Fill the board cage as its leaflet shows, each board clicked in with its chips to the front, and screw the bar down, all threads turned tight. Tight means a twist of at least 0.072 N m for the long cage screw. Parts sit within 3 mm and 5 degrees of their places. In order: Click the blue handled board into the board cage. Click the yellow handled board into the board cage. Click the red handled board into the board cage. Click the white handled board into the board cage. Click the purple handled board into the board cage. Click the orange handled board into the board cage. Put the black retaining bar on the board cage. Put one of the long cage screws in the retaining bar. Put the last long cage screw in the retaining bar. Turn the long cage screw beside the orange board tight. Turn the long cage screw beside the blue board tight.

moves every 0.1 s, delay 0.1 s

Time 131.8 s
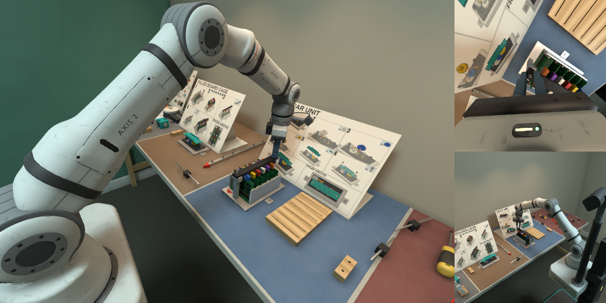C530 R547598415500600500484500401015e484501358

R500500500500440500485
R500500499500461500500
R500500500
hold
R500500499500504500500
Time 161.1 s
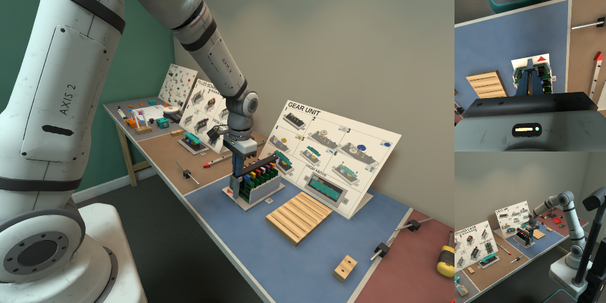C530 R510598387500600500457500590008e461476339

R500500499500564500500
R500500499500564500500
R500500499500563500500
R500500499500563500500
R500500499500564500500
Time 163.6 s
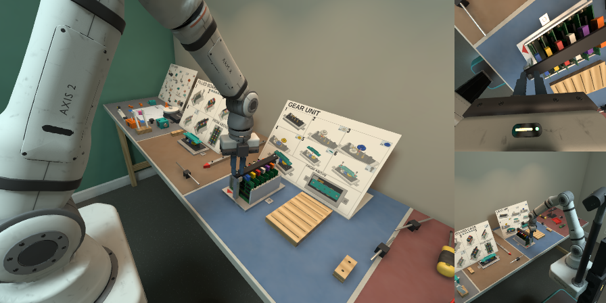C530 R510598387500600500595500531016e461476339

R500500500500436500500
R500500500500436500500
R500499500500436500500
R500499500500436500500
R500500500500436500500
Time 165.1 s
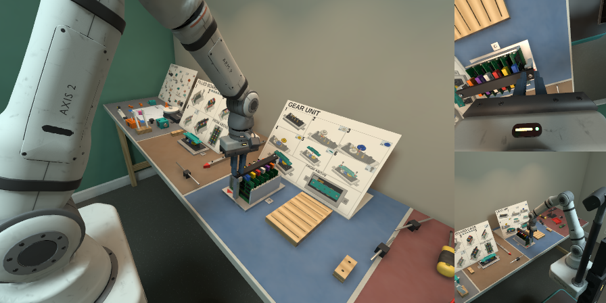C530 R510598387500600500414500448016e461476339

R500499500500436499500
R499500499500436499500
R499500500500436500500
R500500500500436500500
R501500500500441500485
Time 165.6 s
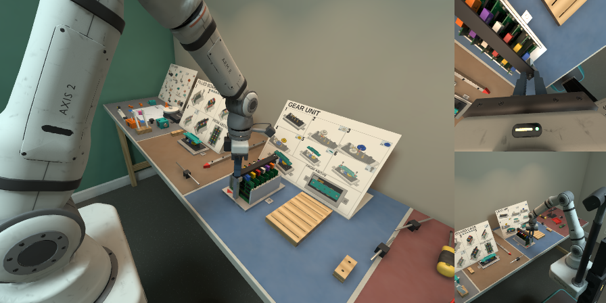C530 R510598387500600500510500400016e461476339

R500500499500461500500
hold
hold
hold
hold
R500500499500504500500
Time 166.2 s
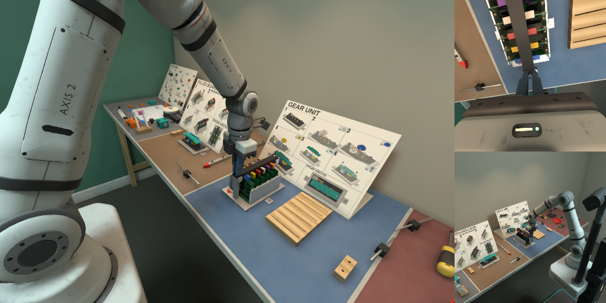C530 R510598387500600500553500415008e461476339

R500500499500525500500
R500500499500548500500
R500500499500562500500
R500500499500564500500
R500500499500564500500
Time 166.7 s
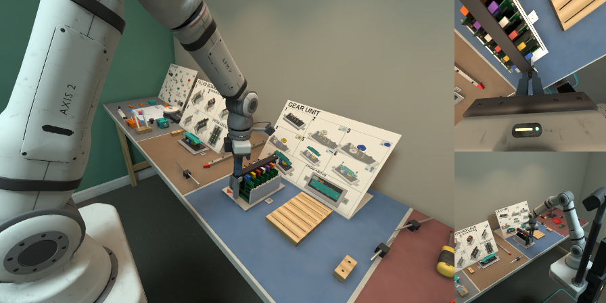C530 R510598387500600500501500400008e461476339

R500500499500564500500
R500500499500565500500
R500500499500565500500
R500500499500564501500
R500500499500564501500
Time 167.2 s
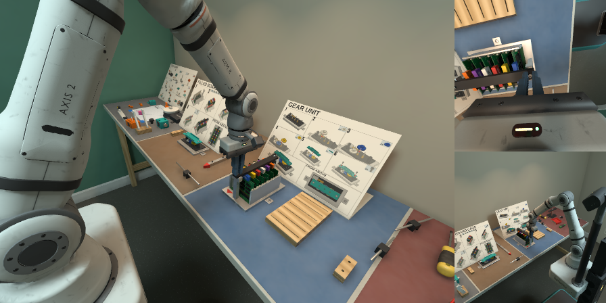C530 R510598387500600500410500456008e461476339

R500500499500564500500
R500500499499564500500
R500500499499564500500
R500500499500564500500
R500500499500564500500
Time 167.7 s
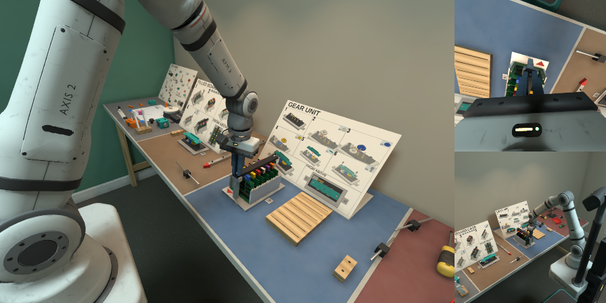C530 R510598387500600500421500562008e461476339

R500500499500564500500
R500500499500564501500
R500500499500564500500
R500500499500564500500
R500500499500564500500
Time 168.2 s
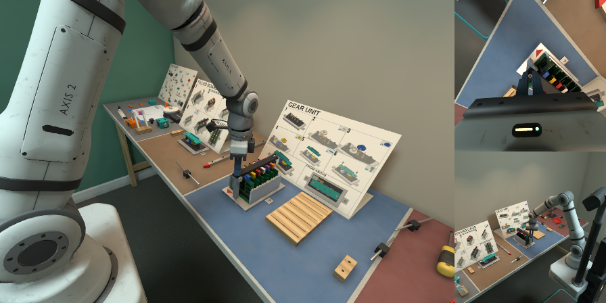C530 R510598387500600500522500598008e461476339

R500500499500564500500
R500500499500564500500
R500500499500564500500
R500500499500564500500
R500500499500564500500
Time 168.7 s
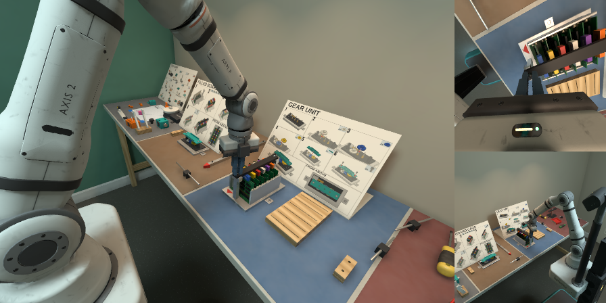C530 R510598387500600500597500522008e461476339

R500500499500560501500
R500500499500539501500
R500500499499516500500
hold
hold
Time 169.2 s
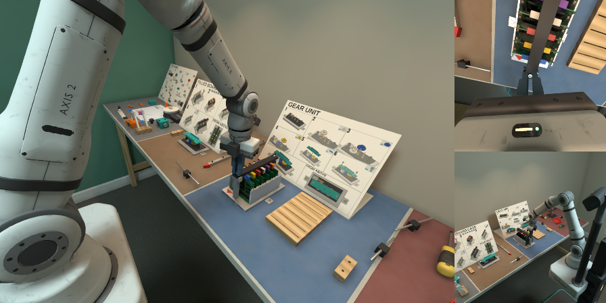C530 R510598387500600500584500446008e461476339

R500500499500499500510
R500500499500499500507
hold
hold
R500500501500496500500
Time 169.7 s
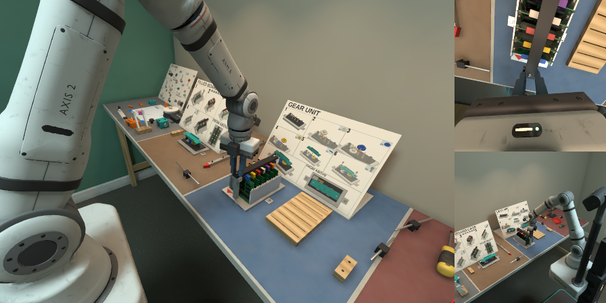C530 R510598387500600500584500446018e461476339

R500500500500475500500
R500500500500452500500
R500499500500439500500
R500499500500437500500
R500500500500436500500
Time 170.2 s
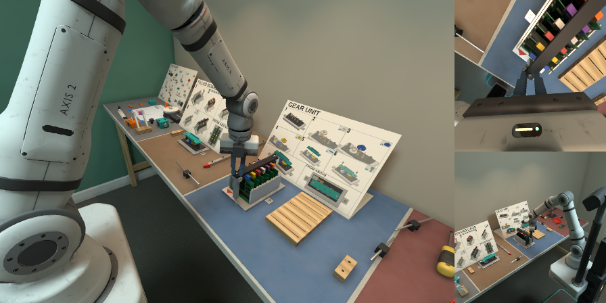C530 R510598387500600500600500498015e461476339

R500500500500436500500
R500500500500436500500
R500499500500436500500
R500499500500436500500
R500500500500436500500
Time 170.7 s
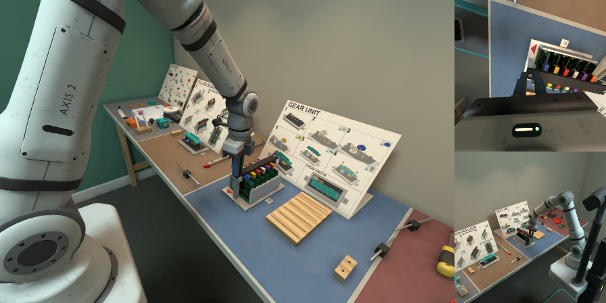C530 R510598387500600500545500589015e461476339

R500500500500436500500
R500500500500436500500
R500499500500436500500
R500499500500436500500
R500500499500437500500
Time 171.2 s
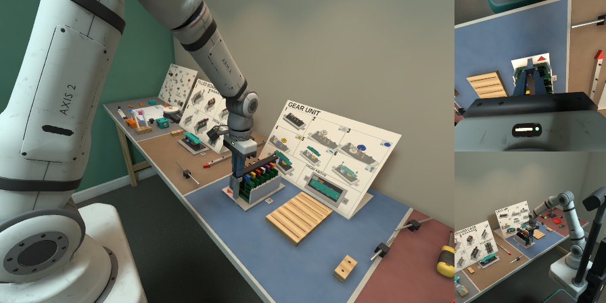C530 R510598387500600500439500579015e461476339

R500500499500437500500
R500500500500436500500
R500500500500436500500
R500500500500436500500
R500500500500440499500
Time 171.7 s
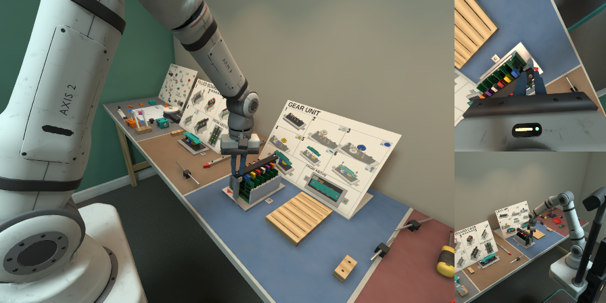C530 R510598387500600500402500480015e461476339

R500500500500461499500
R499501500500484500485
hold
hold
hold
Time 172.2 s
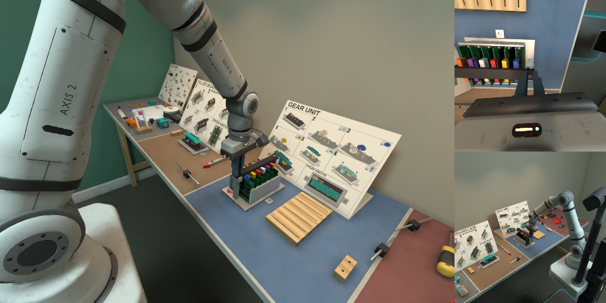C530 R510598387500600500429500429009e461476339

R500500500500504500500
R500500500500525500500
R500500500500548500500
R500500500500561500500
R500500500500563500500
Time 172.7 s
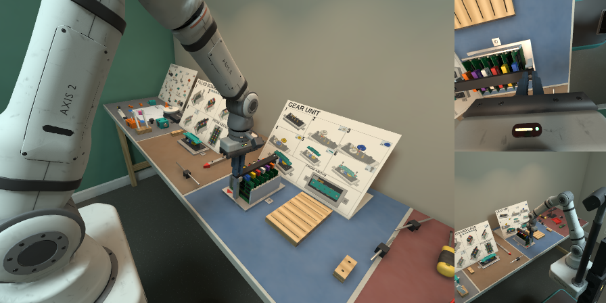C530 R510598387500600500410500457008e461476339

R500500500500564500500
R500500500500564500500
R500500500500564500500
R500500500500564500500
R500500500500564500500
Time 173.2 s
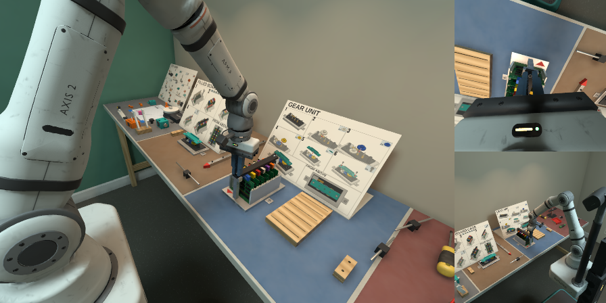C530 R510598387500600500422500562008e461476339

R500501500500564500500
R500501500500564500500
R500501499500564500500
R501501499500564500500
R501501499500564500500
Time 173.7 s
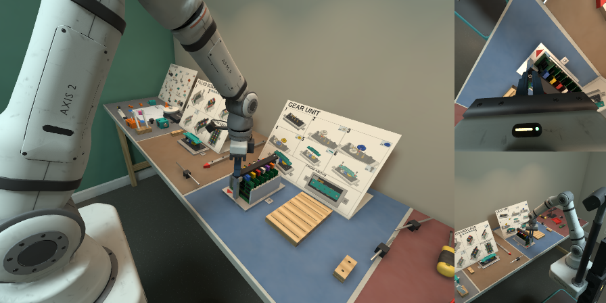C530 R510598387500600500522500598008e461476339

R500501499500564500500
R500501500500564500500
R500501500500565500500
R500501500500565500500
R500501500500564500500
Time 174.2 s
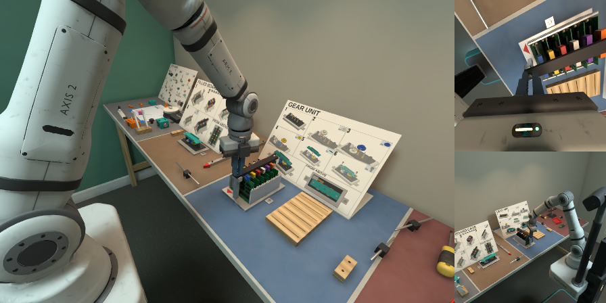C530 R510598387500600500597500523008e461476339

R500501500500560500500
R500501500500539500500
R500501500500516500500
hold
hold
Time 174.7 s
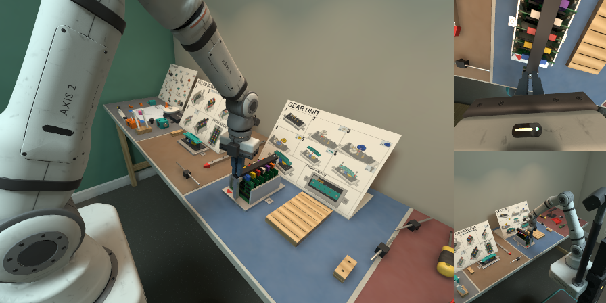C530 R510598387500600500584500446008e461476339

R500501500500500500500
hold
R500501500500500500510
R500501500500500500507
hold
R501501499
R501498499
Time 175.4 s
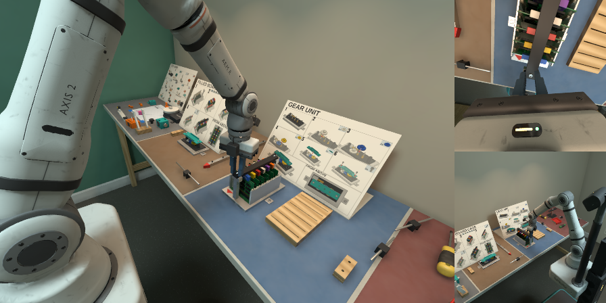C530 R510598387500600500584500446015e461476339

R500493500
R500481499
R498468499
R495459495
R490455490
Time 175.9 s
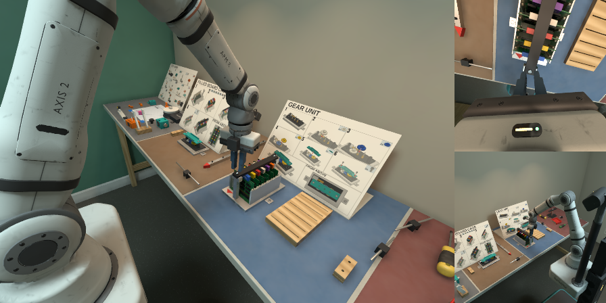C530 R510591387500600500584500446015e458474336

R485457484
R482461481
R484470483
R489481489
R494490494
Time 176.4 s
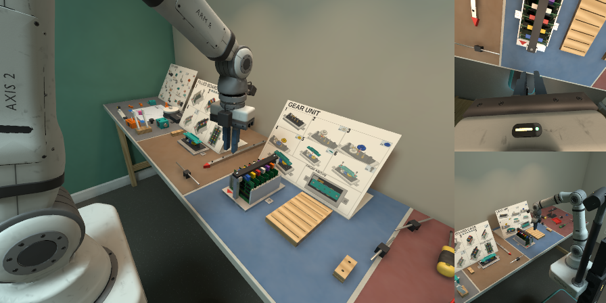C530 R503571380500600501584500446015e445467323

hold
hold
hold
hold
hold
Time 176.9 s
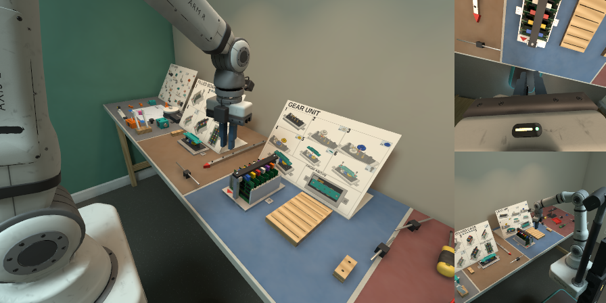C530 R501569378500600500584500446015e443466320

hold
hold
hold
hold
hold
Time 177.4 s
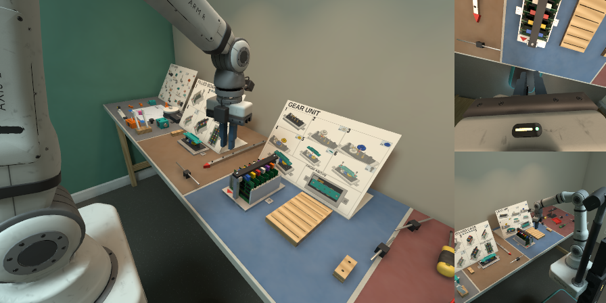C530 R501569378500600500584500446015e443466320

hold
hold
hold
hold
hold
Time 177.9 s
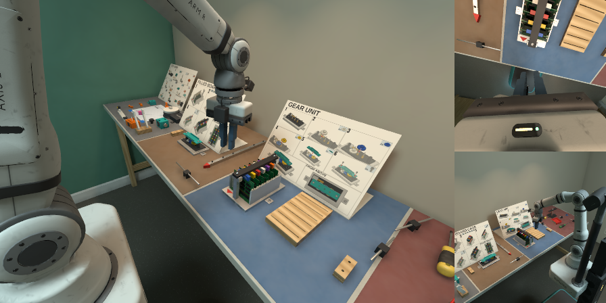C530 R501569378500600500584500446015e443466320

done
